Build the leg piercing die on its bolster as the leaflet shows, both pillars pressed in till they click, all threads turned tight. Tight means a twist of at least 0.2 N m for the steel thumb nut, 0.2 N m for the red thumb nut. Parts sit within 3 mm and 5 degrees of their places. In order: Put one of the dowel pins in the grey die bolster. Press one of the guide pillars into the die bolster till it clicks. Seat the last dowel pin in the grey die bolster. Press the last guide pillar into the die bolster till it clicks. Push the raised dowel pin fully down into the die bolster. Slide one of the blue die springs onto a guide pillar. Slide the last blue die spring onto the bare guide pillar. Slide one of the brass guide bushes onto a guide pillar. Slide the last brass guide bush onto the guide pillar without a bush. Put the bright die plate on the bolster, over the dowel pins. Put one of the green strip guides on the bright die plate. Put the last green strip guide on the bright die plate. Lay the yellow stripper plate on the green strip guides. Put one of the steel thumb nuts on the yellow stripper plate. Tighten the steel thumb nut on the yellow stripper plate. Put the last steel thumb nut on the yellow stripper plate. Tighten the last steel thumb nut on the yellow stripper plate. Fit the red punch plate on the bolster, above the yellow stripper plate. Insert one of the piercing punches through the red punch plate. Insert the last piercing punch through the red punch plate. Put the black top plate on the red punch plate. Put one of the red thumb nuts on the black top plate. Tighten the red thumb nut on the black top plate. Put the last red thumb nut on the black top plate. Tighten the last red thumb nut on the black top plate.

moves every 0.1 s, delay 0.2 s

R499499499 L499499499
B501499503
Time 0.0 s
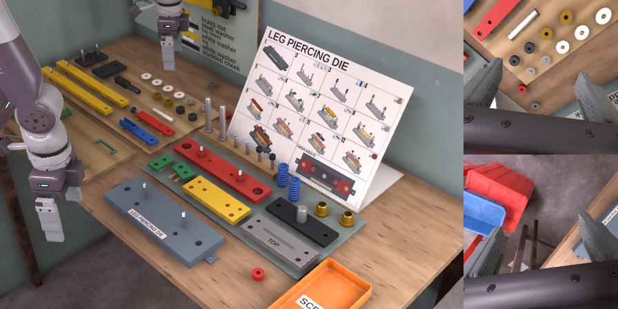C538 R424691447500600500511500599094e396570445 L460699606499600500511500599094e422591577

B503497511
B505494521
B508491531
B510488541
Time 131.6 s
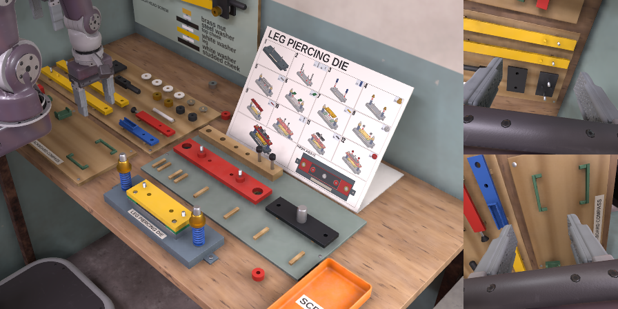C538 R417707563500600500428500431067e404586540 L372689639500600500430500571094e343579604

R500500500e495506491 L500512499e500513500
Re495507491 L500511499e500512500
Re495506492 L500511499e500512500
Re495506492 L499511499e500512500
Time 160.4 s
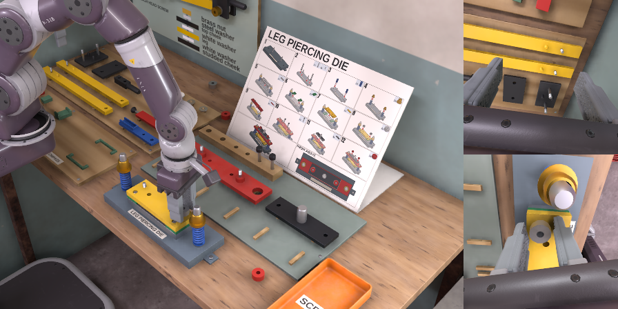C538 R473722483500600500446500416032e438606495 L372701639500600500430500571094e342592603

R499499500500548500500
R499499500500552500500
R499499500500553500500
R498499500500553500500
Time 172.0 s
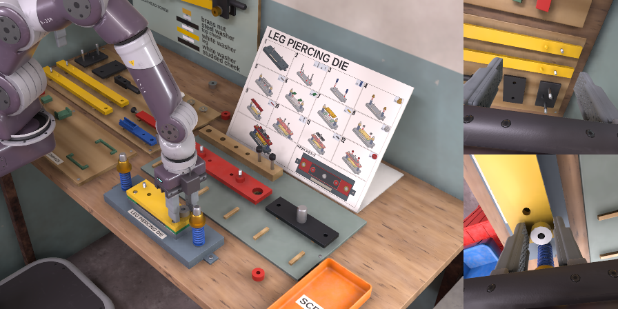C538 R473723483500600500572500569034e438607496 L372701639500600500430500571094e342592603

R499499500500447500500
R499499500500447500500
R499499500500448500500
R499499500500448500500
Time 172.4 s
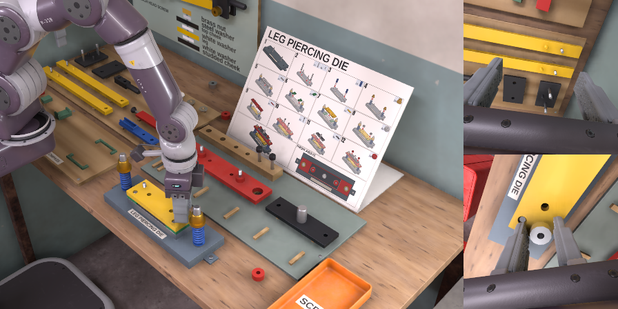C538 R473723483500600500500500600034e438607496 L372701639500600500430500571094e342592603

R499499500500447500500
R499499500501447500500
R499499500501448500500
R499499500500448499500
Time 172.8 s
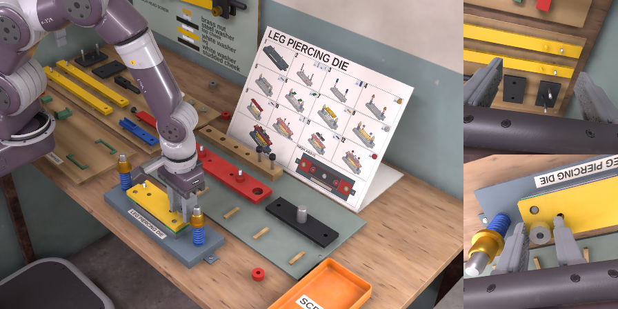C538 R473723483500600500427500569034e438607496 L372701639500600500430500571094e342592603

R499499500500447499500
R499499500500447500500
R499499500500448500500
R499499500500448500500
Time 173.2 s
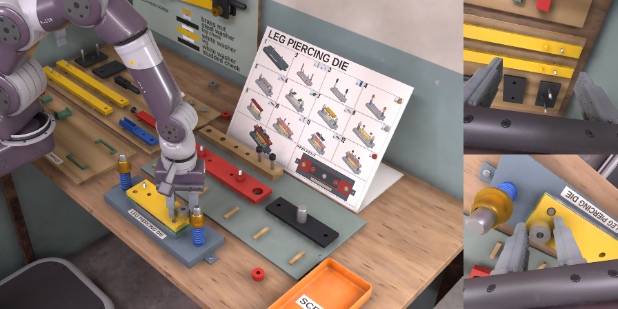C538 R473723483500600500400500495034e438607496 L372701639500600500430500571094e342592603

R499499500500448500500
R499499501501451499500
R499499501501469499500
R499499500500490500500
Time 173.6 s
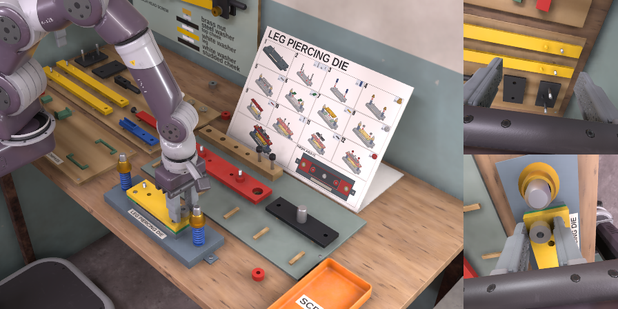C538 R473723483500600500433500425034e438607496 L372701639500600500430500571094e342592603

hold
hold
R499499500500512500466
R499499500500525500500
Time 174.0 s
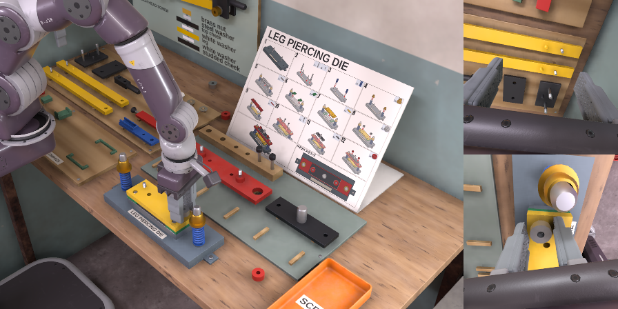C538 R473723483500600500448500415034e438607496 L372701639500600500430500571094e342592603

R499499500500537500500
R499499500500546500500
R499499500499550500500
R499499500499550500500
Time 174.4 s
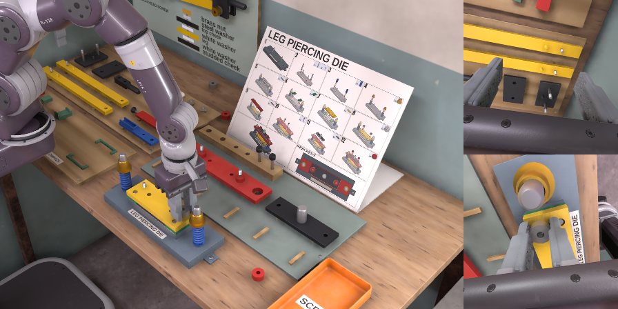C538 R473723483500600500417500445024e438607496 L372701639500600500430500571094e342592603

R498499500500550500500
R498499500500550500500
R498499500500551500500
R498499500500551500500
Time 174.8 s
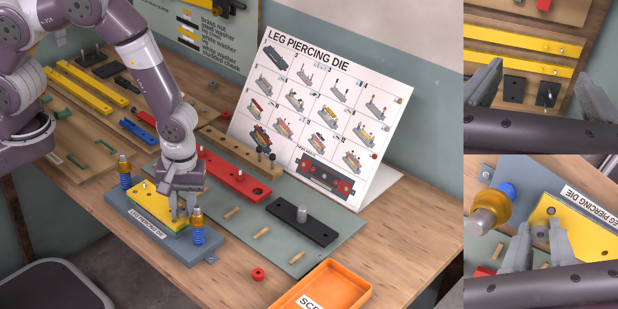C538 R473723484500600500402500519024e438607496 L372701639500600500430500571094e342592603

R498499500500550500500
R497499500500550501500
R497499500500550501500
R497499500500551501500
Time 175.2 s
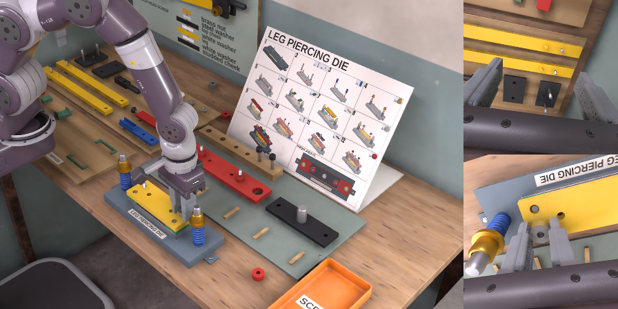C538 R473723483501600500443500582024e438607496 L372701639500600500430500571094e342592603

R497499500500551500500
R497499501500550500500
R497499501500550501500
R497499501500551501500
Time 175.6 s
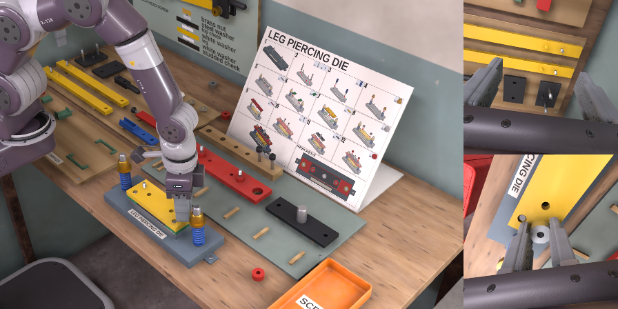C538 R473723483501600500517500599024e438607496 L372701639500600500430500571094e342592603

R499499501500551500500
R499499500500550500500
R499499500500551500500
R499499499499552500500
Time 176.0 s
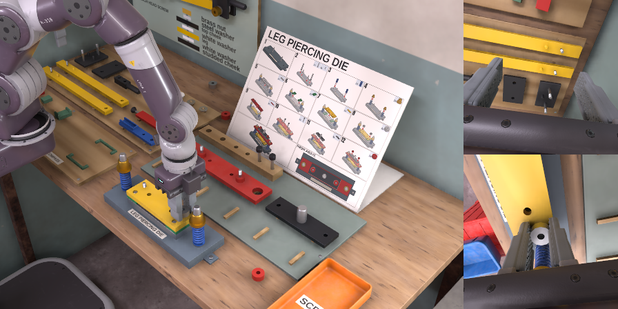C538 R473723484500600500581500559023e438607496 L372701639500600500430500571094e342592603

R499499499499552500500
R498499500500551500500
R498499500500551500500
R498499500500552500500
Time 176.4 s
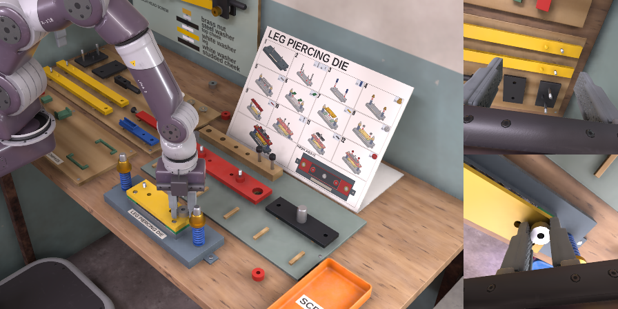C538 R473723483500600500599500486025e438607496 L372701639500600500430500571094e342592603

R498499500500552500500
R498499500499548500500
R498499500499530500500
R498499501500510500500
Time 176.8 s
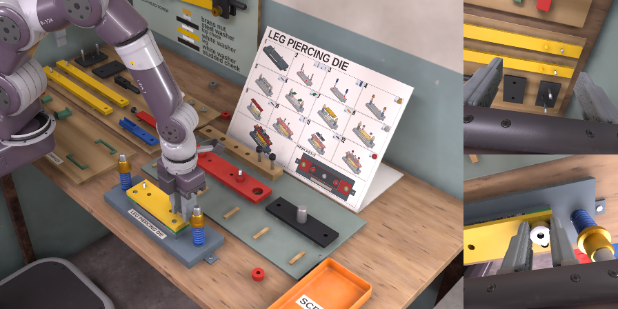C538 R473723483500600500561500421025e438607496 L372701639500600500430500571094e342592603

hold
hold
R498499501500518500500
R499499501500534500500
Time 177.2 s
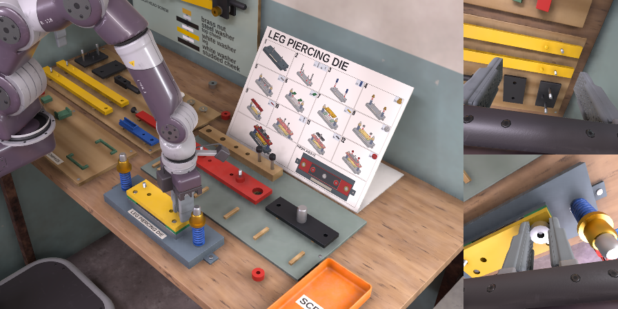C538 R473723483500600500546500411023e438607496 L372701639500600500430500571094e342592603

R498499501500526500500
R498499501500510500500
hold
hold
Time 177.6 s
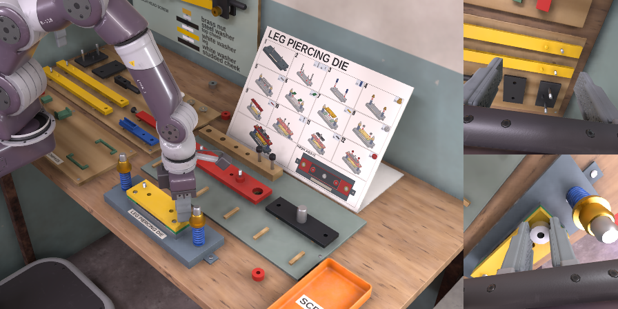C538 R473723483500600500516500401025e438607496 L372701639500600500430500571094e342592603

R498499501500489500510
R498499501500476500500
R499499500500465500500
R500499500501457500500
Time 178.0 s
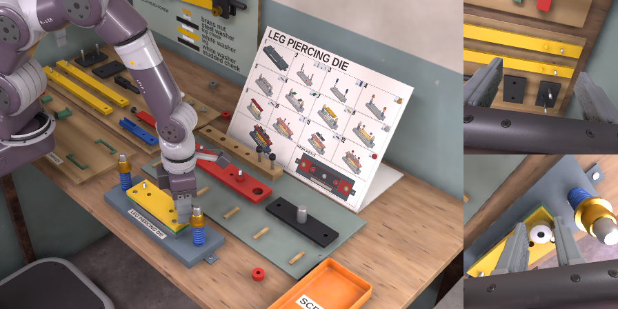C538 R473723483500600500528500404034e438607496 L372701639500600500430500571094e342592603

R500499500501454500500
R499499500500454500500
R499499500500454500500
R499499500500454500500
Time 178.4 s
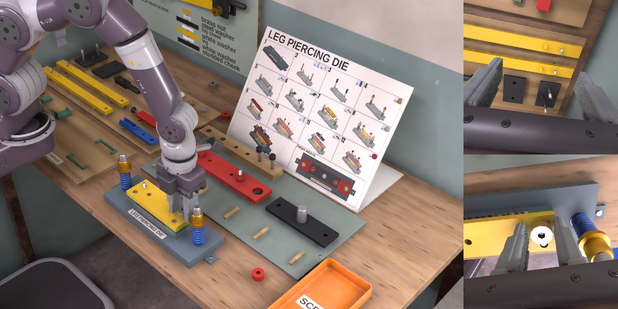C538 R473723483500600500580500440034e438607496 L372701639500600500430500571094e342592603

R499499500500453500500
R499499500501453500500
R499499500501454500500
R499499500500454500500
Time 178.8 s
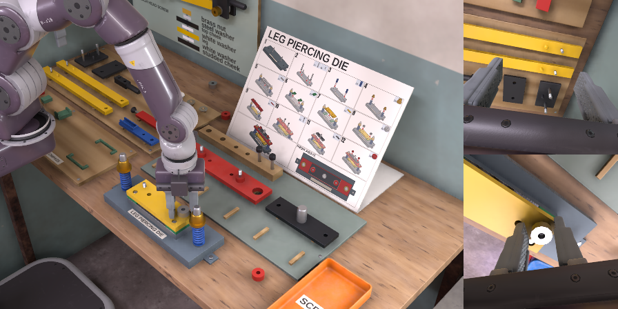C538 R473723483500600500600500508034e438607496 L372701639500600500430500571094e342592603

R499499500500453500500
R499499500500457500500
R499499500500474500500
R499499500500491500500
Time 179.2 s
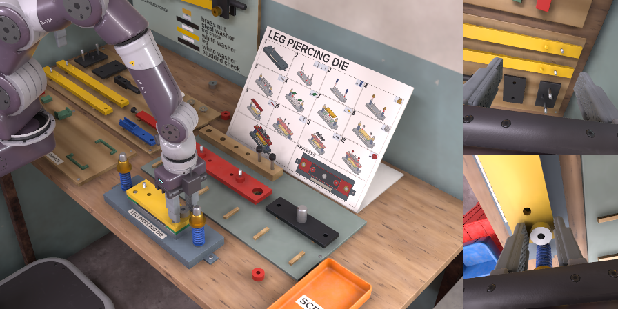C538 R473723483500600500571500571034e438607496 L372701639500600500430500571094e342592603

hold
hold
R499499500500512500465
R499499500500525500500
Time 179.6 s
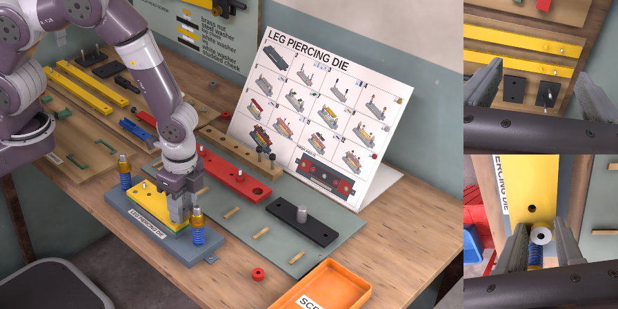C538 R473723483500600500559500581034e438607496 L372701639500600500430500571094e342592603

R499499500500538499500
R499499500500549499500
R498499500500553500500
R498499500500554500500
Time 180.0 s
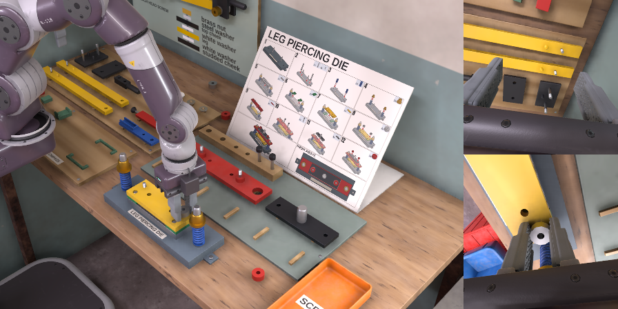C538 R473723483500600500588500547024e438607496 L372701639500600500430500571094e342592603

R498499500500555500500
R498499500500552500500
R498499500500532500500
R498499500500511500500
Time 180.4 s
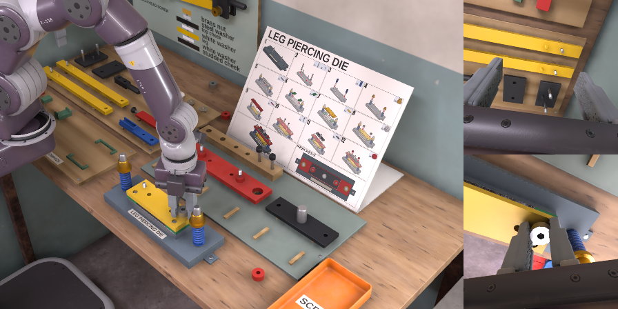C538 R473723483500600500595500468024e438607496 L372701639500600500430500571094e342592603

hold
hold
R498499500500502501512
hold
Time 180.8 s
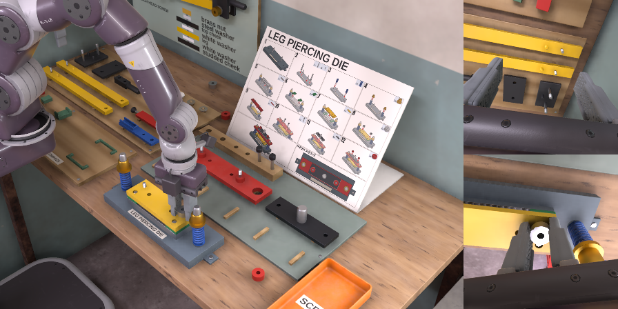C538 R473723483501600500588500452024e438607496 L372701639500600500430500571094e342592603

hold
hold
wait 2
R499489500500499499500
R499479502500497499500
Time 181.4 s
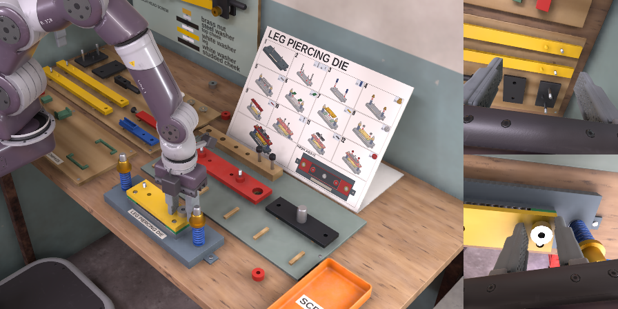C538 R473723483500600500587500451036e438607496 L372701639500600500430500571094e342592603

R498477511500492500500
R497480521500486500500
R496485528500483500500
R496490532500482501500
